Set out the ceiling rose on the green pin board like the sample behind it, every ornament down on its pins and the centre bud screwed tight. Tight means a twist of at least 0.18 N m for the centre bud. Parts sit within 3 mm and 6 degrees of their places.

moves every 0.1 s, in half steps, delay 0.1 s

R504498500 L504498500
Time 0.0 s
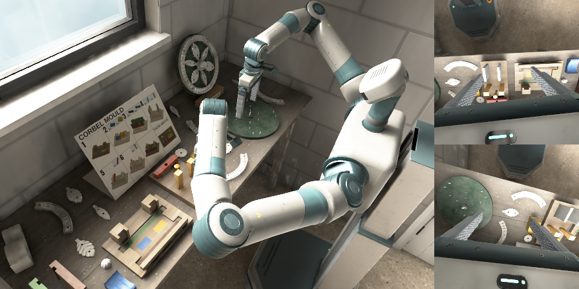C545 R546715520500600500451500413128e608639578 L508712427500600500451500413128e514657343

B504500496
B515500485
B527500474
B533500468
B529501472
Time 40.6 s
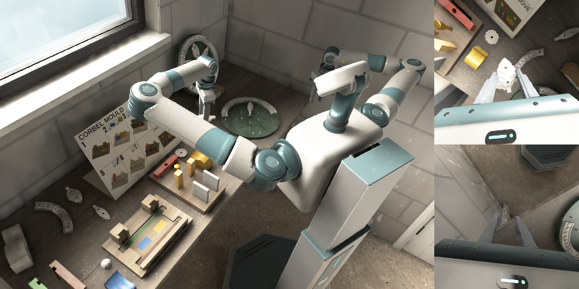C545 R648759597500600500403500474042e723683556 L506740532500600499479501598050e460663466

L601516628502554500500
L601518628504554500500
L599526628504554500500
L597532626504556498500e614540615
L595542623502556498500e622548609
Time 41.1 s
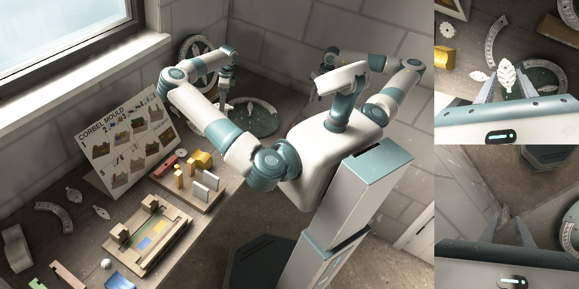C545 R648759597500600500403500474042e723683556 L527744560500600499519501598050e481669493

L591552619504554500500e627552600
L584572609504550500500e624568587
L571586594504544500500e615572571
L549592566504530500500
L529586538
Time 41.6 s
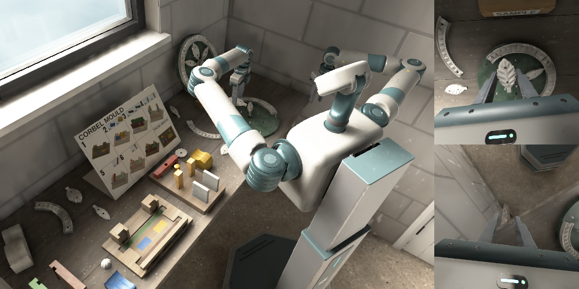C545 R648759597500600500403500474042e723683556 L545757583500600498553501585050e505682510

L511560517
hold
L498508500
hold
hold
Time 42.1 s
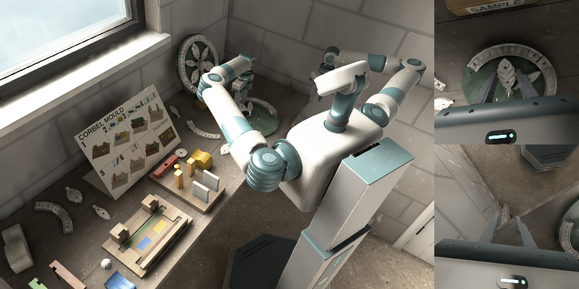C545 R648759597500600500403500474042e723683556 L548767587500600500557500582050e508687512

hold
hold
hold
L498498494
hold
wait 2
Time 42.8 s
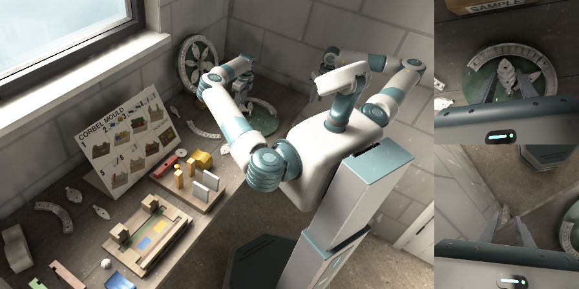C545 R648759597500600500403500474042e723683556 L548767587500600500557500582050e508687512

L496506496
L494516496
L496524496500498500500
L496524498
L498522498
L500518496
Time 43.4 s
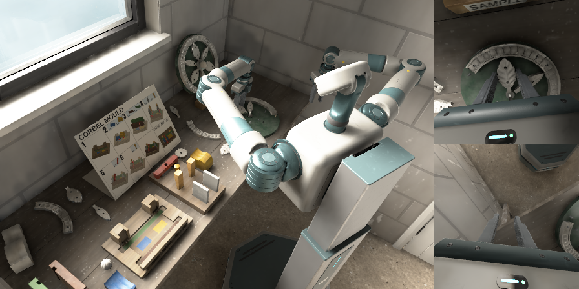C545 R648759597500600500403500474042e723683556 L547772587500600500556500583050e508690512

hold
L498504496
hold
hold
L498500496500500500512
hold
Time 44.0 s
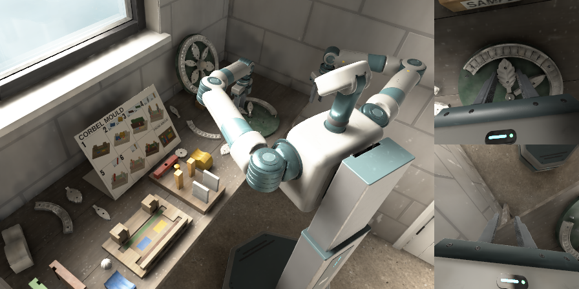C545 R648759597500600500403500474042e723683556 L547773586500600500556500583052e508691512

hold
hold
L496478498
L490442497e500464500
L464418497502502502500
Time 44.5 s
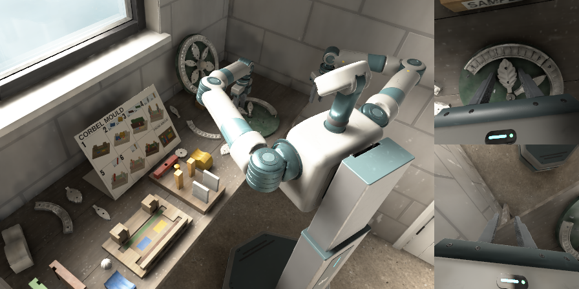C545 R648759597500600500403500474042e723683556 L546769586500600500556500583062e507689512

L422420494504506506500
L382438493507512511497
L358458491511518515500e425470458
L349474487515522519500e416472448
L347484483517524519500e412476441
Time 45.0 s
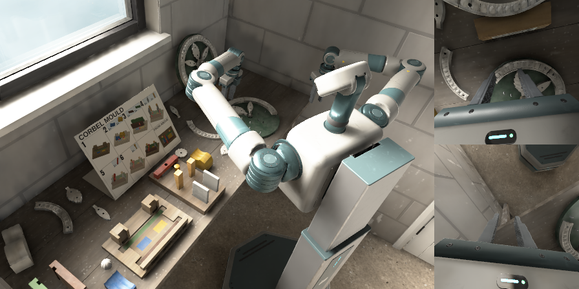C545 R648759597500600500403500474042e723683556 L524758586492599506563500577059e494679504

L347496481519524519500e412484437
L347504485519524519500
L347512487521524520496
L349518485521524518500
L353522483521522518500
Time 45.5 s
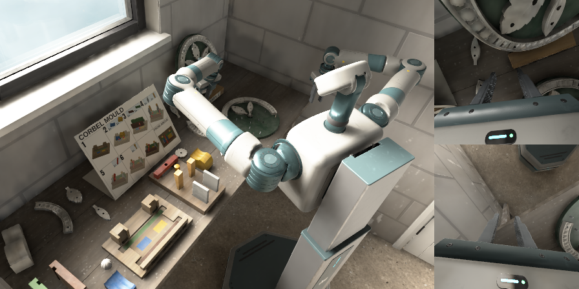C545 R648759597500600500403500474042e723683556 L492760583481596523576500565055e475678489

L359522481521522516500e429520425
L377524485517518513500
L400528491513514509500
L432524497510508507500
L462516497
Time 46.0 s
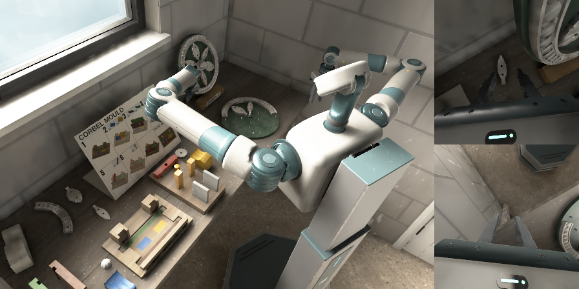C545 R648759597500600500403500474042e723683556 L467766580477590536584500555055e463683476

hold
hold
hold
L493524508
L487546517
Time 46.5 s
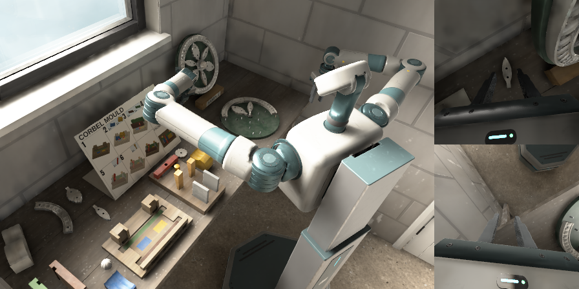C545 R648759597500600500403500474042e723683556 L465768581476590537584500555055e463684475

L484558521
L487546517
L493528510
hold
hold
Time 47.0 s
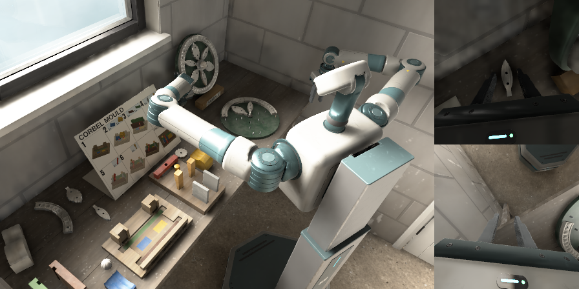C545 R648759597500600500403500474042e723683556 L463776585476590537584500555055e465690479

hold
L498498496500500500460
L498498496500500500460
L498498496500500500460
L500498498500500500490
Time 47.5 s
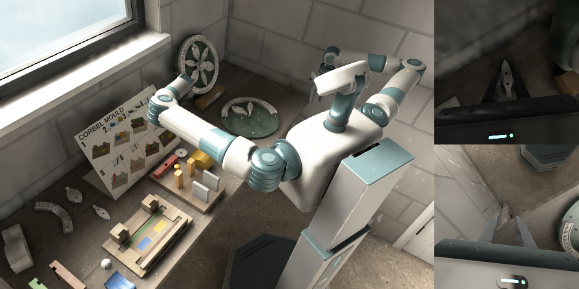C545 R648759597500600500403500474042e723683556 L463776584476590537584500555029e465690479

L500498498500500500490
L500498498500500500490
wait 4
L511470485500494500500
L528446472500486500500e496460494
L565432465500466500500e511444511
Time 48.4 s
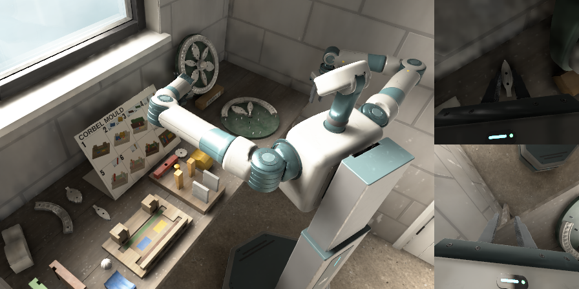C545 R648759597500600500403500474042e723683556 L464774584475590536583500556029e464688478

L599440461500444500500
L629454466498428500500
L641466468498422500500
L645474471498420500500
L647480471500418500500
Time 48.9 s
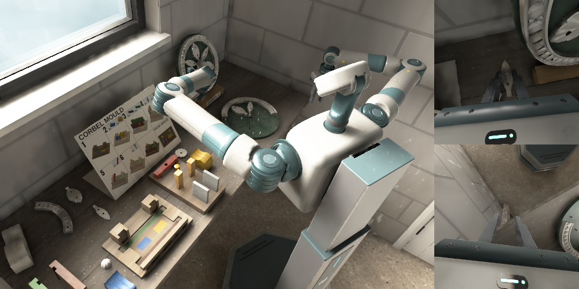C545 R648759597500600500403500474042e723683556 L489763576462590521547500588029e475680490

L649486471500418500500e617500595
L653492471498418500500
L655498471498420500500
L654502473498420500500
L648508475500424500500
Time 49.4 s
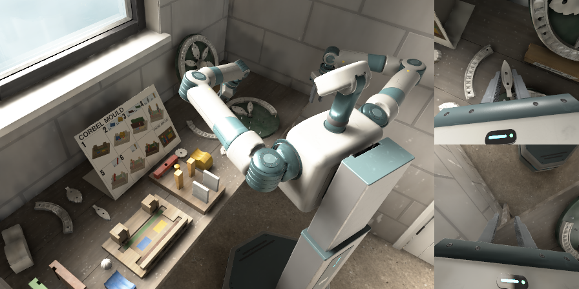C545 R648759597500600500403500474042e723683556 L521762571457590495490500599029e500682508

L640510478500430500500
L616518483500450502500e603530540
L589524489500470500500
L553520492
hold
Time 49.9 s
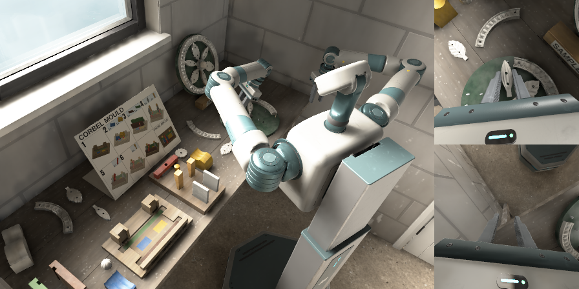C545 R648759597500600500403500474042e723683556 L543765569460590481457500590029e519688516

hold
hold
hold
hold
L498506498
L498514498
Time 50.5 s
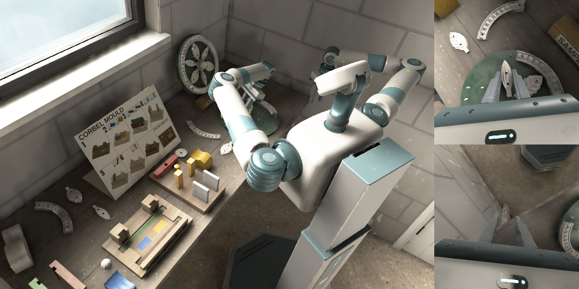C545 R648759597500600500403500474042e723683556 L545767569461590481456500590029e519688516

L498522496500502500500
L498524496
L498522496
L498518498
L500510498
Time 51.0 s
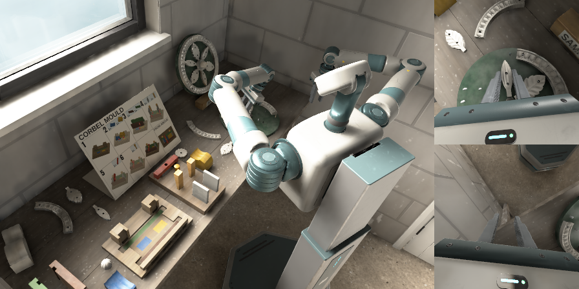C545 R648759597500600500403500474042e723683556 L545772569461590481457501590029e519691516

L500504498
hold
hold
L500502496500500500512
hold
hold
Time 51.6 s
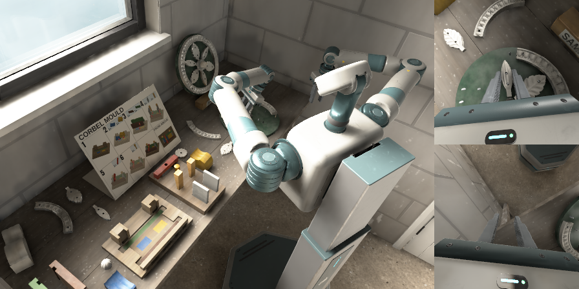C545 R648759597500600500403500474042e723683556 L545772569460590481457500590042e520692516

hold
L502482496500494498500
L506452496502482496500
L493436487505460492500
L466444469509432489503e437478481
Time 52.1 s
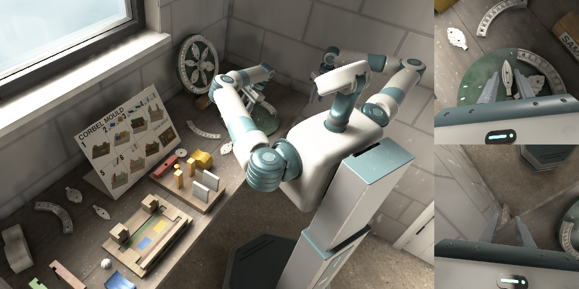C545 R648759597500600500403500474042e723683556 L545765568465591477445500583041e519689516

L441466455513410485504e398492464
L423480452517398485500e375500449
L419486456519394487500e370508436
L417490460519392489500e371508428
L419494462521392494504e378506421
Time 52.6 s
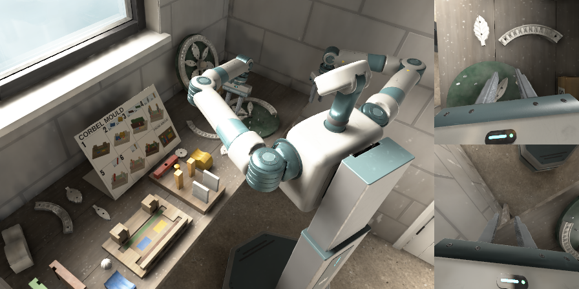C545 R648759597500600500403500474042e723683556 L531762560491596474405499532045e493688504

L417500460520392498500e380506411
L417504454522392500500e385506405
L418508450522392504500e393504402
L418508450521394508504
L416510450519394509500
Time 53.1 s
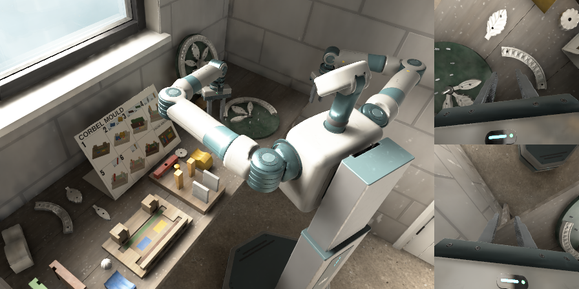C545 R648759597500600500403500474042e723683556 L513763551505599490411499455053e469689483

L417514454515402511500
L423524458511418511500
L440524467507442509500
L465518479
hold
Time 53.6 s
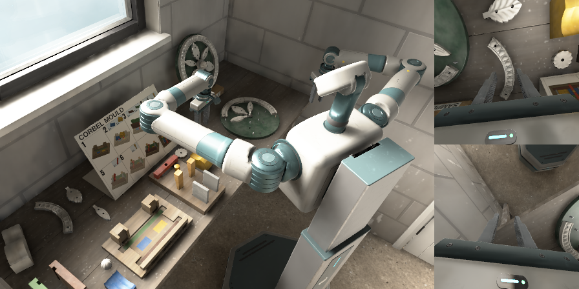C545 R648759597500600500403500474042e723683556 L499768543500600500448500415053e458690469

hold
hold
L498522496500504500500
L498544496500506500500e502520502
L498556496500506500500
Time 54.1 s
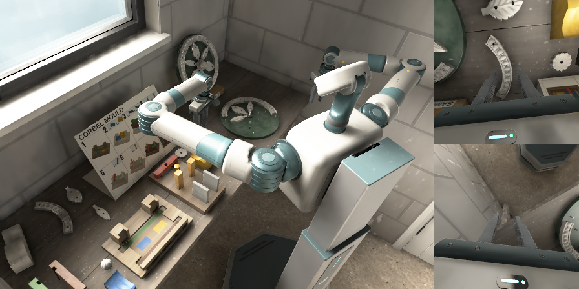C545 R648759597500600500403500474042e723683556 L498772543500600500446500416053e458692469

L498546498
L498528498
L500512498
hold
hold
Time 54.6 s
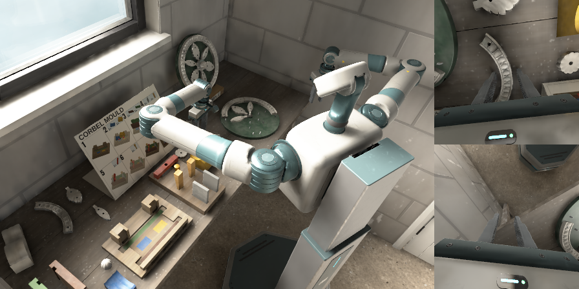C545 R648759597500600500403500474042e723684556 L498777543500600500446500416053e458695469

L500498498500500500460
L498498498500500500460
L498498498500500500460
L498498498500500500490
L500498496500500500490
L500498496500500500490
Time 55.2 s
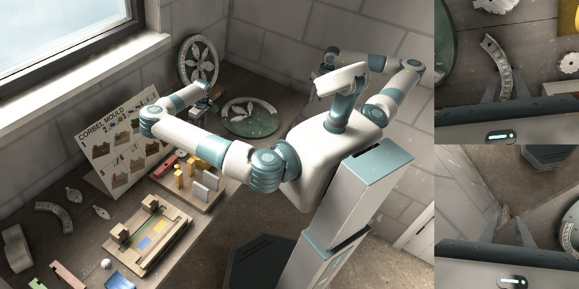C545 R648759597500600500403500474042e723684556 L498777543500600500445500416031e458695469

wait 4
L504464498
L516432501
L556416506502502500500
L600428509e536464555
L635454516500504500500e556474578
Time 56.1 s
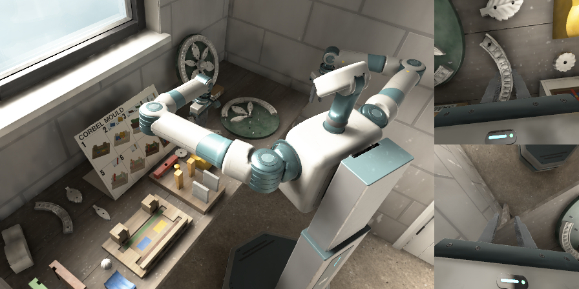C545 R648759597500600500403500474042e723684556 L503768544500600500445500416031e460689472

L649474519e566486587
L651494519e574500590
L643504517500502498500e574508584
L619518513e567514569
L592526509
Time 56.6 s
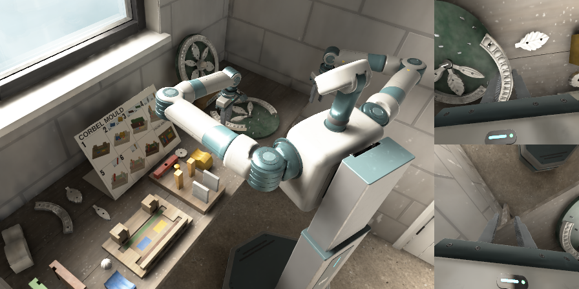C545 R648759597500600500403500474042e723683556 L536765549500600500443499417031e475688490

L554522504
hold
hold
hold
hold
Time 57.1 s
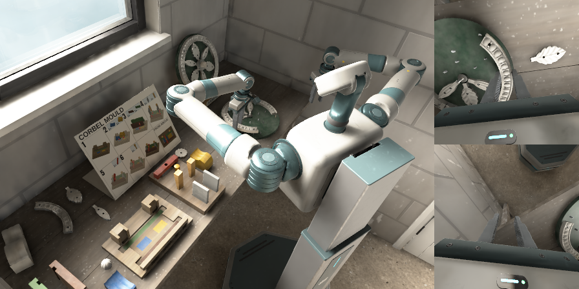C545 R648759597500600500403500474042e723683556 L543768549500600500443500418031e479690494

hold
L500506496
L500514496
L500522496
L500524496
L500522498
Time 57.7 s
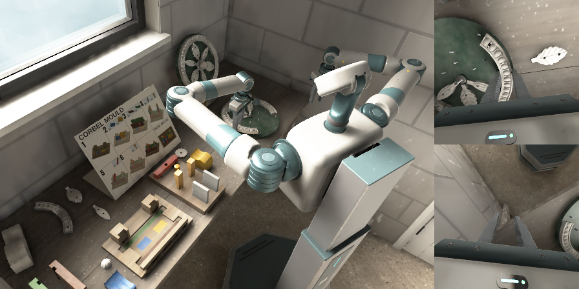C545 R648759597500600500403500474042e723683556 L543770549500600500443500418031e479692494

L498518496
L498510498
hold
hold
L498502498500500500511
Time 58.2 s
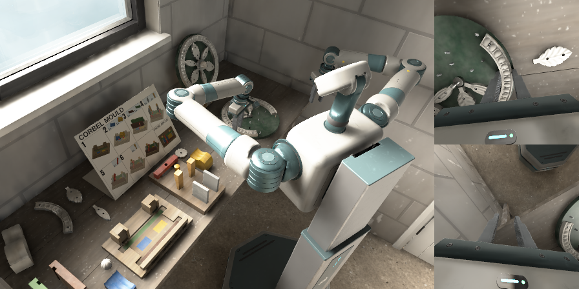C545 R648759597500600500403500474042e723683556 L543773549500600500443500418031e479694494

hold
hold
L500498496
L498476496
L496434494
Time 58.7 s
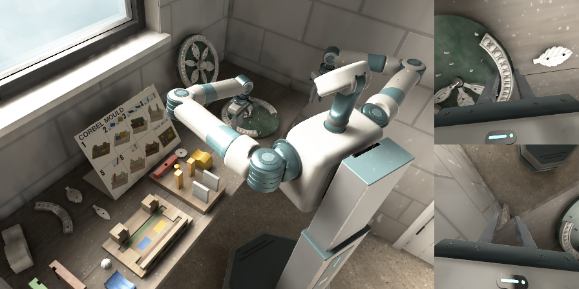C545 R648759597500600500403500474042e723683556 L543773549500600500443500418042e479694494

L477396486
L448378470e457426459
L415388452e439430435
L388410436e421448410
L373438422500500500503e416464393
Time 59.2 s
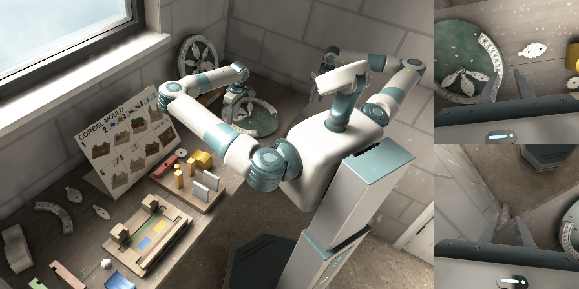C545 R648759597500600500403500474042e723683556 L529750541500600500443500418042e469680484

L368456414
L367466408
L369472404
L371476398
L374478394
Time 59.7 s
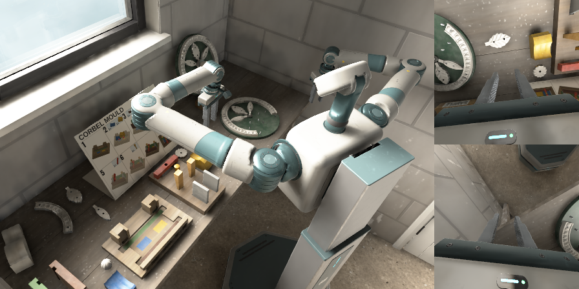C545 R648759597500600500403500474042e723683556 L503744524500600501443501418045e452678455

L376480390498500500503e451498352
L380480387
L383482381
L387484379
L389488377
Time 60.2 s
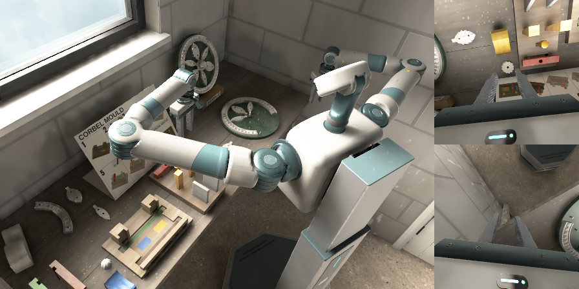C545 R648759597500600500403500474042e723683556 L476740498501600501443501418048e443679422

L391490376
L393496372
L395500370e517516355
L397504370498500502503e524514363
L399508370
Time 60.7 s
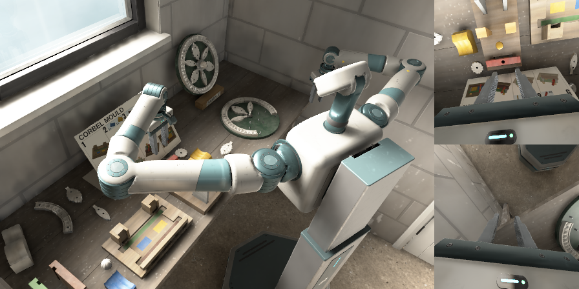C545 R648759597500600500403500474042e723683556 L455740474501600500443501418050e445682390

L399516370
L397522372
L395528378500500502500
L390532384
L382536393
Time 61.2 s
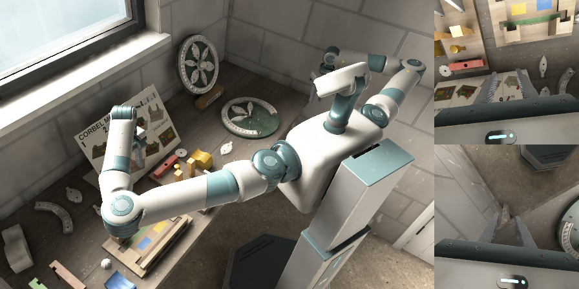C545 R648759597500600500403500474042e723684556 L433745448501600501443501418051e454688366

L375540404
L366544418498500502503
L361546431
L354546445
L351548457
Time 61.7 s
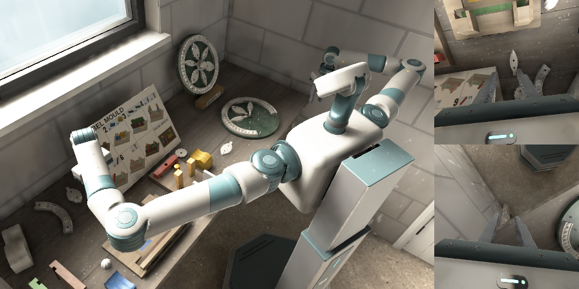C545 R648759597500600500403500474042e723684556 L402755430502600500443501418054e455689362

L350550467e464498576
L353550477500502504500e457498595
L369548486e458502603
L390548494e464506602
L424538498
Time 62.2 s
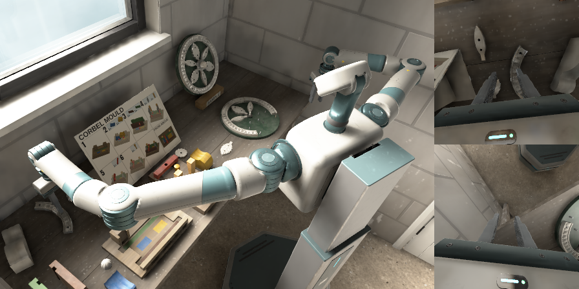C545 R648759597500600500403500474042e723683557 L374766425502600500442501419054e447689381

L458520501
hold
hold
hold
hold
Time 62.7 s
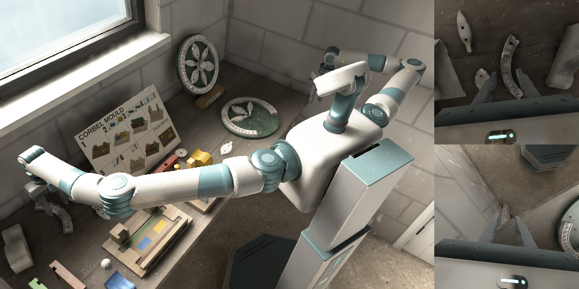C545 R648759596500600500403500474042e723683556 L371768425500600500442500419054e446690386

hold
hold
L504496502
L504496504
hold
hold
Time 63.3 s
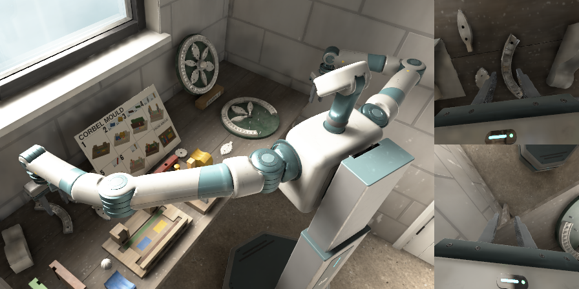C545 R648759597500600500403500474042e723683556 L371768426500600500442500419054e446690387

hold
L500522502500498500500
L496544502
L496554502
L498546500
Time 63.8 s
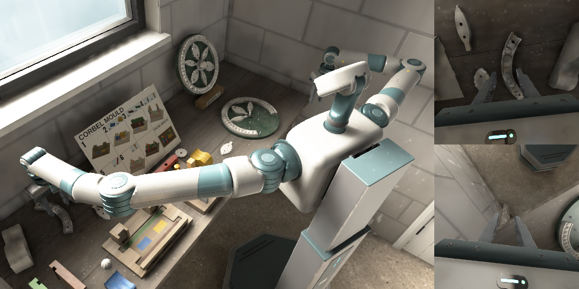C545 R648759597500600500403500474042e723683556 L370775426500600500443500418054e445692389

L502526500
L502510498
hold
hold
hold
L502498500500500500460
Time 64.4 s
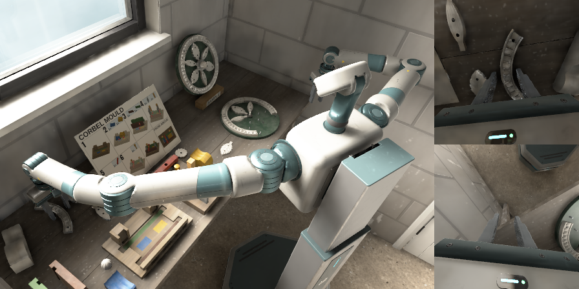C545 R648759597500600500403500474042e723683556 L370777426500600500443500418054e445693390

L502498500500500500460
L502498498500500500463
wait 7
L504498498
hold
hold
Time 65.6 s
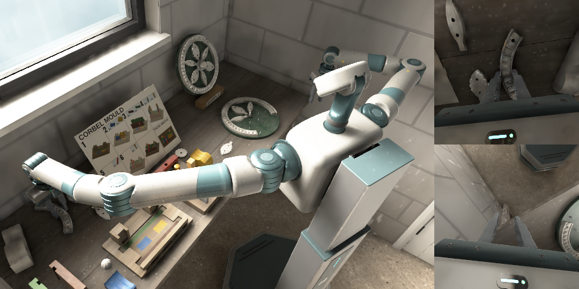C545 R648759597500600500403500474042e723683556 L370777426500600500443500418031e445693390

hold
L502458498
L504416498
L510368501502502500500
L522342504500506500500
L540330505500512500500
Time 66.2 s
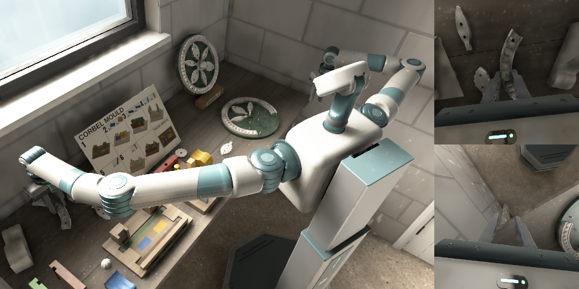C545 R648759597500600500403500474042e723683556 L371763426500600500442500418031e446688385

L560330508500520500500
L585342514500524500500
L609358520500526498500
L632380526498526498500
L650402533498526498500
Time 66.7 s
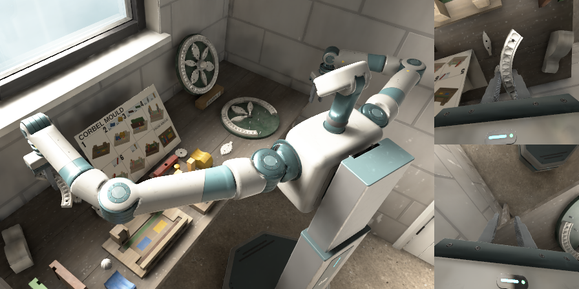C545 R648759596500600500403500474042e723683556 L386731429499600500431500428031e450684374

L661426542500526498500
L669444547500528496500
L672460555500528496500
L672468563500528496500e500488504
L669474573500526496500e494480522
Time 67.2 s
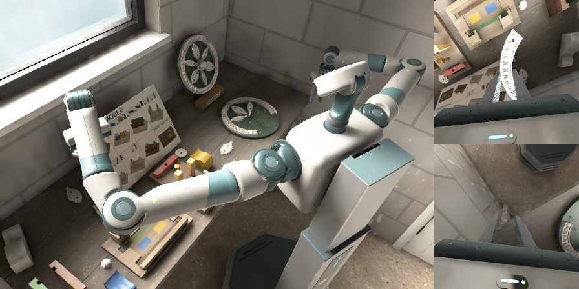C545 R648759597500600500403500474042e723683557 L419717439498600500418498442031e453684368

L666478581500526496500
L664480590500526496500
L659482596498528496500
L653482604498528496500
L650484610500528496500e473446620
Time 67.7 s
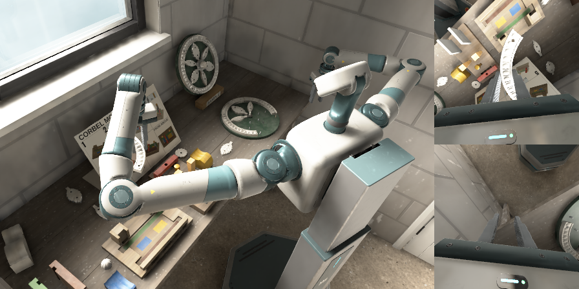C545 R648759597500600500403500474042e723683557 L452712457498600500409498459031e448677381

L646484615500526496500e480436639
L646484617500526496500
L644484619500526496500
L642482619500528498500
L639482621502528498500e521442676
